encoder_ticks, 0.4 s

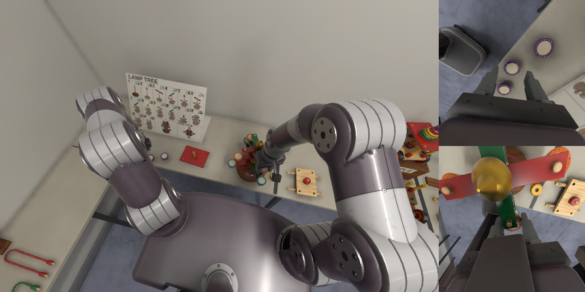R joints -21 0 57 100 0 24 -5, 331 -81 185, -1 0 -100, 44 -90 0, 39. L joints 47 36 54 68 1 22 -107, 323 471 57, 0 -1 -100, 86 51 0, 56. Torso joints 804. Base. Camera 8 19 863, 49 13 -86, 25 -97 0
1803,2047,2696,3183,2051,2318,1991,39,2586,2460,2660,2827,2056,2293,826,56,804,0,0,2048

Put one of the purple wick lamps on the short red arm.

1803,2050,2698,3181,2051,2313,1991,29,2585,2473,2659,2819,2057,2290,827,56,804,0,0,2048
